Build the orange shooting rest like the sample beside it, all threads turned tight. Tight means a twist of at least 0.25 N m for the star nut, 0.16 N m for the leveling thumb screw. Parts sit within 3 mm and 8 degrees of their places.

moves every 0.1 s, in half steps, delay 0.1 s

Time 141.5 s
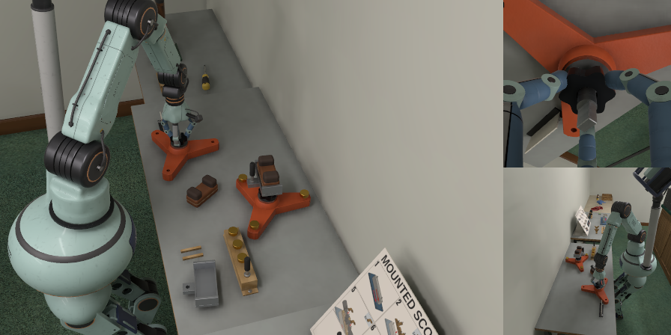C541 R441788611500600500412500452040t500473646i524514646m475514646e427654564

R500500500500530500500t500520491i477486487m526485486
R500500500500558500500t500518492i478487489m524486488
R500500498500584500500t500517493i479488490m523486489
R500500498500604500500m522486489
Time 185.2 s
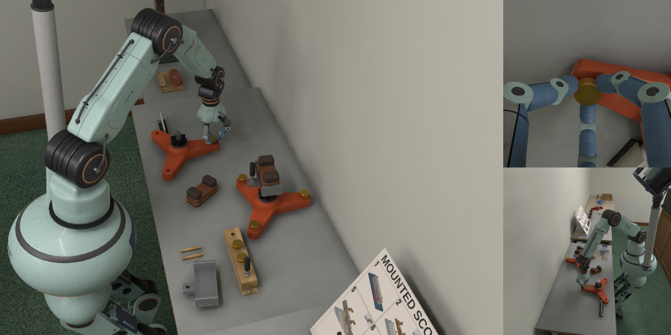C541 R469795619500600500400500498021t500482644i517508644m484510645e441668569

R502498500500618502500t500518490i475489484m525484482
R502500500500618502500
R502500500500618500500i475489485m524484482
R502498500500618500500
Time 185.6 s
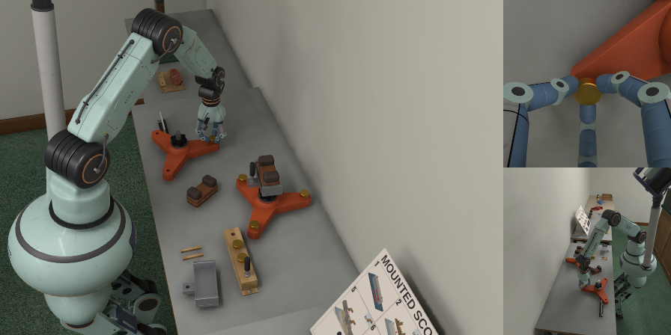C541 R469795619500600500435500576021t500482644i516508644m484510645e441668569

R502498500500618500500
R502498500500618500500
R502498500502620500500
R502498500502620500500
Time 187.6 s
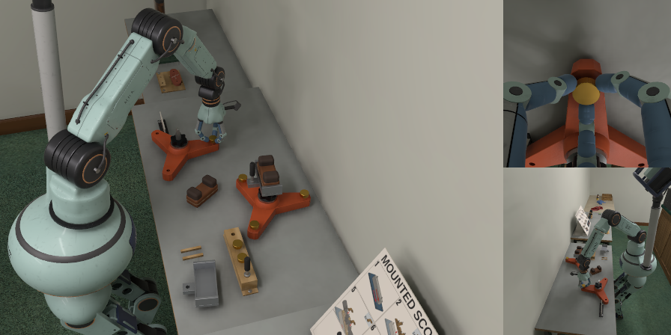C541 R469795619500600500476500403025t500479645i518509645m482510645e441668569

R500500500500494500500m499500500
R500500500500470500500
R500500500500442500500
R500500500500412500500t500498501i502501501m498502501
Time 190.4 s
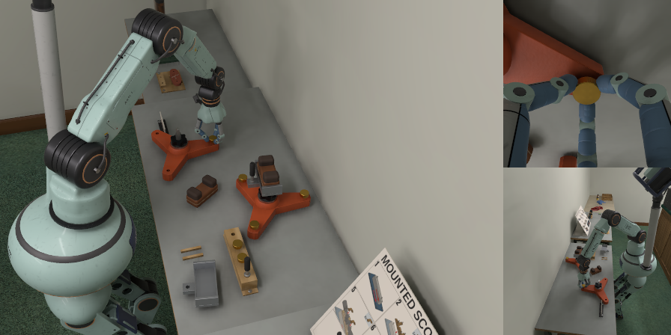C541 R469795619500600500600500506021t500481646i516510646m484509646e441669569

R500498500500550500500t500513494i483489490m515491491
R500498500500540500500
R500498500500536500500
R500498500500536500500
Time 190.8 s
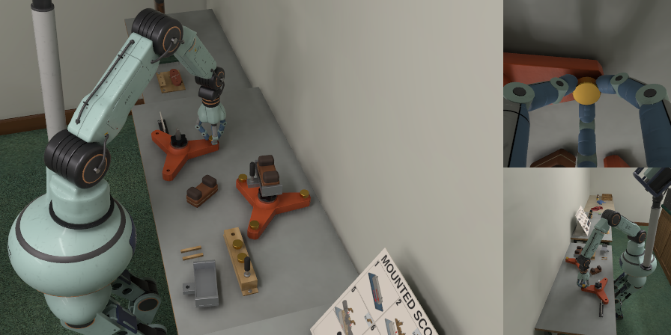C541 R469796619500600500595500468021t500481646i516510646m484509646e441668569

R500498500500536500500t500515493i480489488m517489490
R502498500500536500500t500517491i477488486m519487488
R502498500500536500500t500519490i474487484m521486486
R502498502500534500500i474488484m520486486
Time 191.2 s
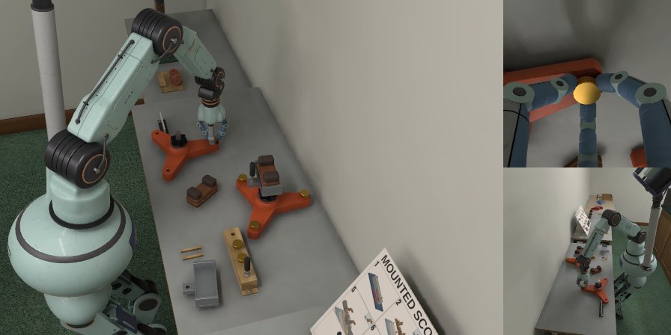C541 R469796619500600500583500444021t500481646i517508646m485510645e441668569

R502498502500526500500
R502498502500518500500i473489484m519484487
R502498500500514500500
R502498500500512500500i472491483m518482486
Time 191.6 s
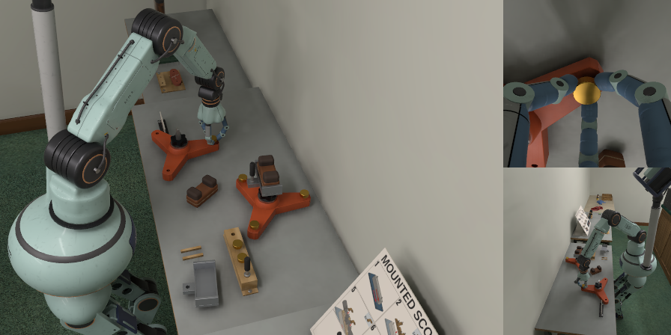C541 R469796619500600500570500429021t500481646i517507646m486511645e441668569

R502498500500512500500
R502498500500512500500i472492484m517481486
R502498500500512500500
R502498500500512500500i472493484
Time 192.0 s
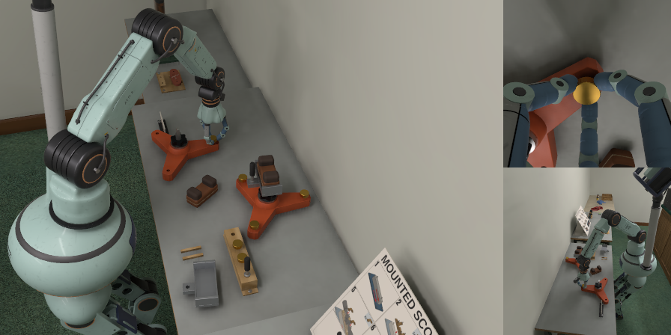C541 R469796619500600500564500423021t500481646i517506646m486511645e441669569

R502498500500514500500
R500500500500500500500i471494484m516480486
hold
hold
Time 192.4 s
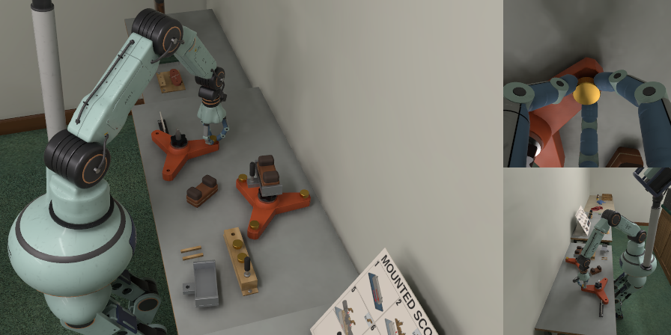C541 R469796619500600500560500420021t500481646i517507646m486511645e441669569

Rt501518490i471495484m516479486
hold
Rt501517492i474492485m517483487
Rt500508497i488497495m508492496
R500500500500500500500t500499500i501500500m499500500
Rt500497500i502501500m498501500
Rt500496500i503503500m496502500
Rt500493500i506506500m493502500
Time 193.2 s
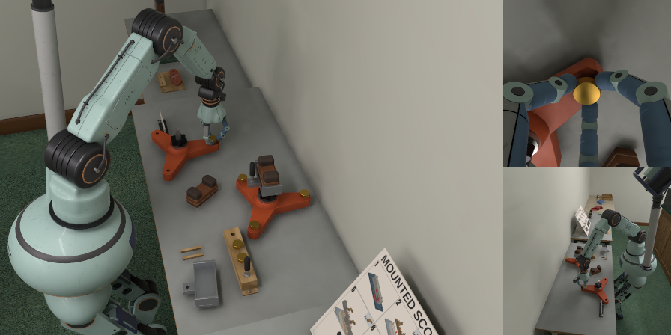C541 R469795619500600500561500421025t500479646i519507646m484512646e441669569

Ri506506500m492502500
Ri504504500
Rm497500500
R500490500i500501500
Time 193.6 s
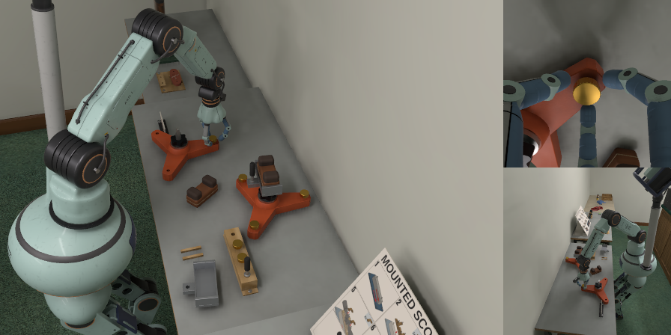C541 R469796619500600500561500421039t500472646i524513646m477514646e441669569

R500476498
R502462492500496500500
R503452484500492500500
R508450461500484500500
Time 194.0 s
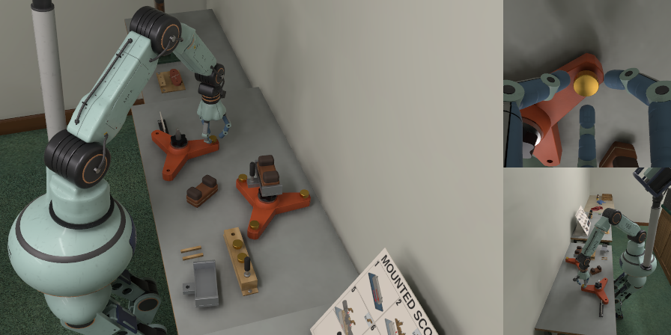C541 R470791619500600500562500421040t500472646i524514646m476514646e440666567

R513450435500474500500m500500501
R516456411500464500500
R520462394498456500500
R521472386498452500500
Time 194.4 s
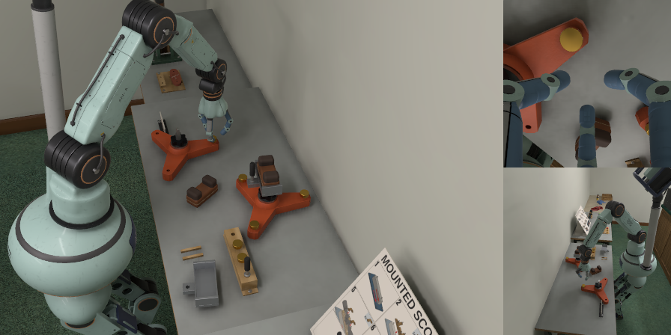C541 R472780606500600501575500434040t500472646i524514646m476514647e438655556

R523478380498450500500
R525482381498450500500
R525486379498450500500
R523490378498452500500
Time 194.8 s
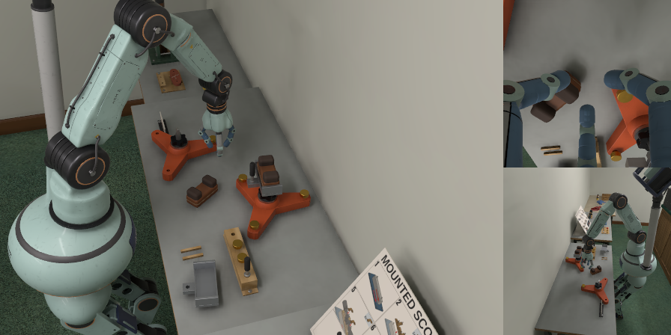C541 R477775580500600501594500466040t500472646i524514646m476514647e438646541

R523494378498452502500
R523498376498450500500
R525500377498450500500
R525502377498450500500
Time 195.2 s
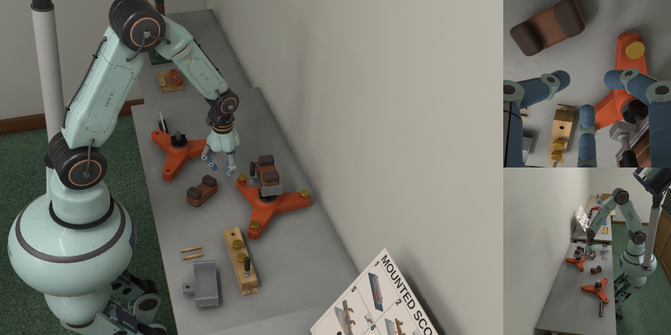C541 R482774554500600501600500502040t500472646i524514646m476514647e437641528

R525506377498450500500
R523510376496450499500
R523512376496450499500
R523518386498454500500
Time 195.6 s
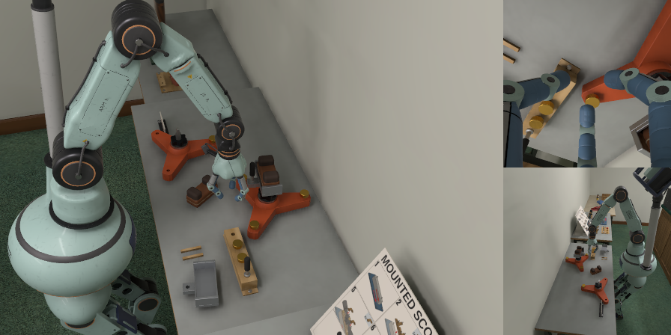C541 R487775528500600501593500538040t500472646i524514646m476514647e439640518

R521522398498460500500
R517528418498470500500
R513530437498480500500
R510530463498488500500
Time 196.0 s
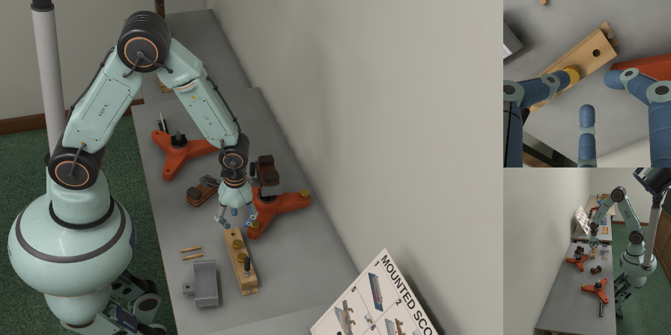C541 R490779506500600501578500563040t500472646i524514646m476514647e445643509

R503530484
R501520496
R500508500
hold
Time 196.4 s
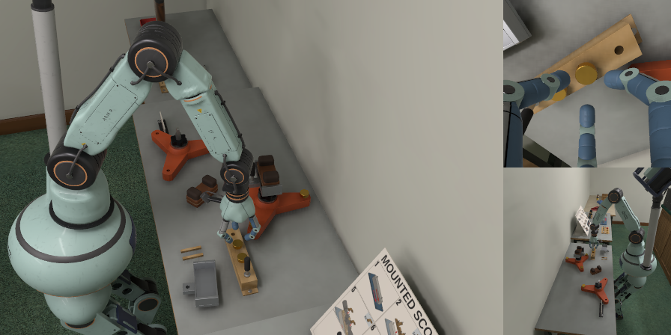C541 R492785501500600501574500567040t500472646i524514646m476514647e450646507

hold
R500512500
R500524498
R500532498
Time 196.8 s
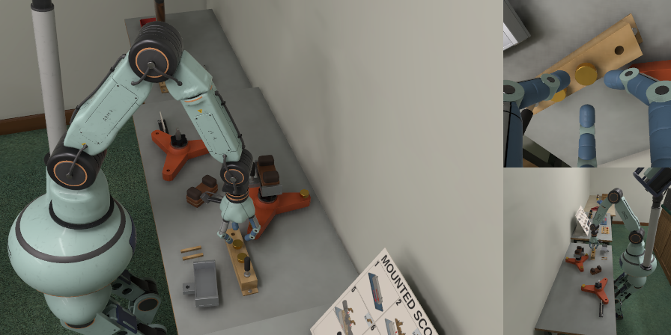C541 R492786501500600500574500567040t500472646i524514646m476514647e451647507

R500534500
R500530500
R500522500
R500512500
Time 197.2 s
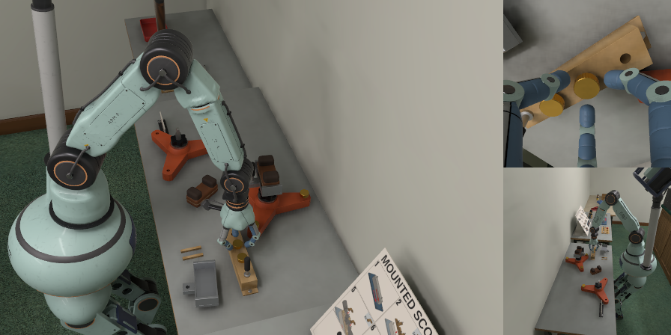C541 R492793501499600500574500567040t500472646i524514646m476514647e456651507

hold
hold
Rt500505501i495497501m506497500
Rt500511501i490494501m510494500
Rt500506500i495497500m505497499
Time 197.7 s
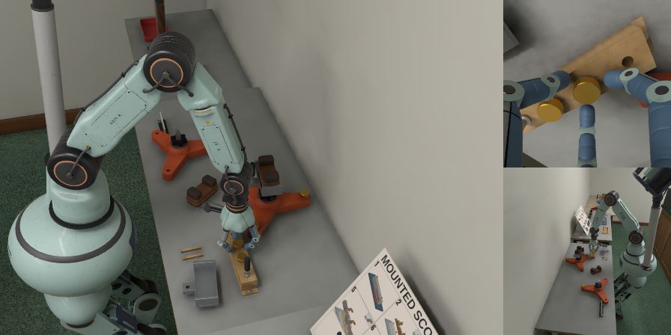C541 R492794501500600500574500567038t500473646i524514647m477514647e457652507

Rt500507497i490494495m510494495
Rt500513493i483490490m518489490
Rt500518491i479488487m522487487
Rt500522489i474485483m527484483
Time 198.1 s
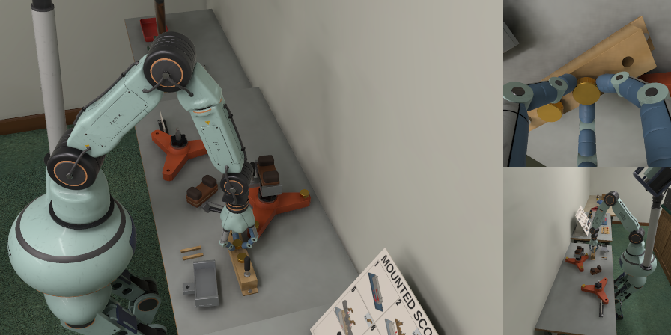C541 R492794501500600500574500567022t500480646i516509646m484509645e457652507

Rt500523488i473485482m527484482
Rm527484481
hold
Ri474485483m526484482
R500498500
R500490500
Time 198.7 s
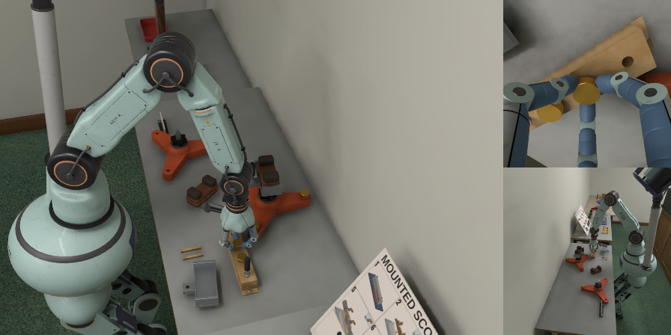C541 R492794501500600500574500567021t500481646i516509645m485509645e457652507

R500480500t500521488i475485483
R500470500
R500462500
R500458500
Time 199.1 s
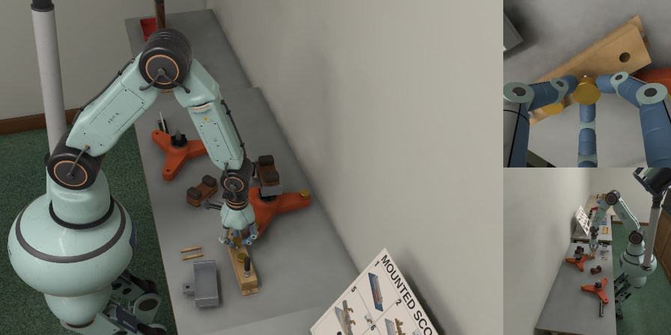C541 R492790501500600500574500567021t500481645i516509645m485509646e454650507

R500456502500498500500
R495454513500490500500
R486452530500480500500
R475452550500464500500i474485483m526483482
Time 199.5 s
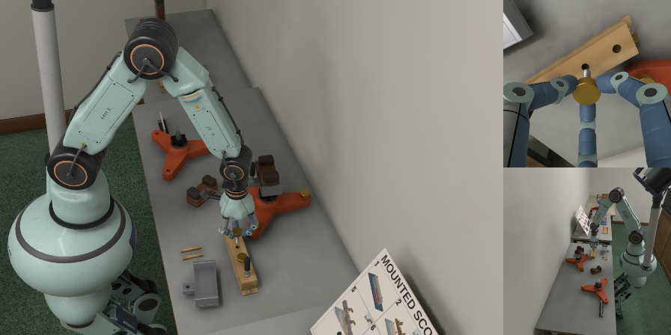C541 R491781502500600500572500569021t500481645i516509645m485509646e447644508

R467454569500448500500
R460458586500432500500
R454462597500422500500
R450466602500418502500
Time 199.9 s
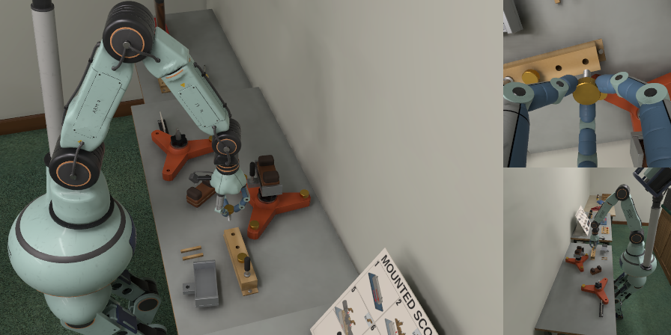C541 R485771516500600500542500591021t500481645i516509645m485509646e435637513

R448472604500418502500
R448476606502418500500
R446480605502416500500
R446482605502416502500
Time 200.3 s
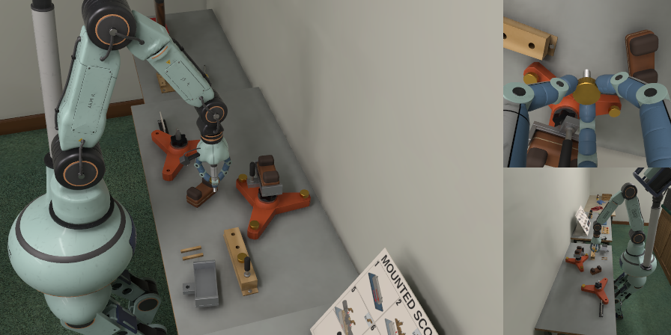C541 R473765538500600499482501598020t500481645i516509645m485509646e424633518

R444486605502416502500m525482482
R443488607502416500500
R443490607502418500500
R441494606502416502500
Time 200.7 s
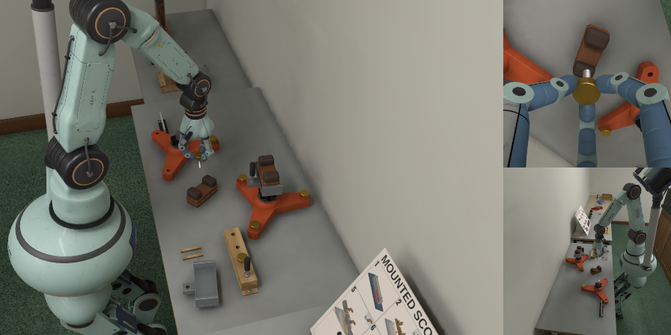C541 R462761560501600499428501569020t500481645i516509645m484509646e420633523

R442498604502418502500
R442500604502418502500
R439502606502416502500
R439506606502416502500
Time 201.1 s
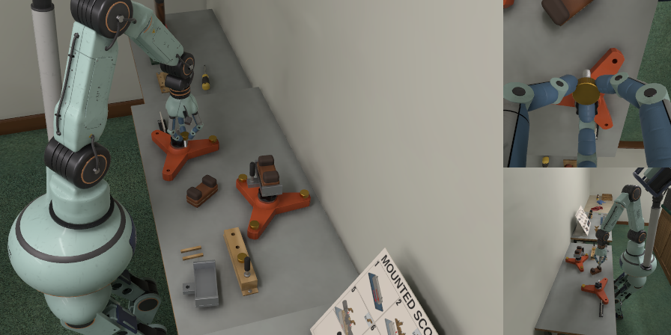C541 R449760583501600499401501514020t500481645i515509645m484509646e419635532

R440512604502416500500
R440516602502418500500t500522488i476485483m526483481
R438522602502416502500
R441530598502418502500
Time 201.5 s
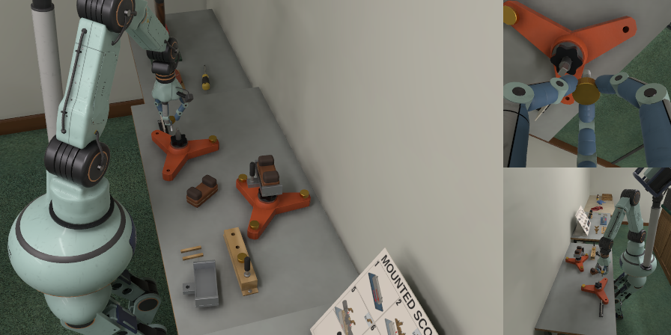C541 R436762605501600499412500453020t500481645i515509645m484509646e418639546

R442540594502420500500
R448548583502428500500
R460556565502442500500
R475560544502458500500
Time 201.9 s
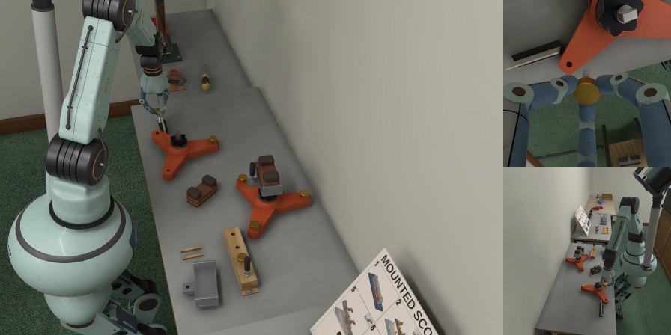C541 R424770624500600499452499412020t500481645i516509645m484509645e415648562

R485558525502474500500
R493546513502488502500
R499534504
R500518500502500500500
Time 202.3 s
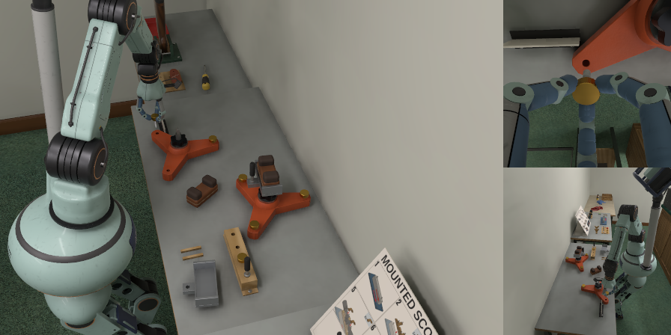C541 R420782631500600499473499404020t500481645i516509645m484509646e414656572

hold
Ri476484484
hold
hold
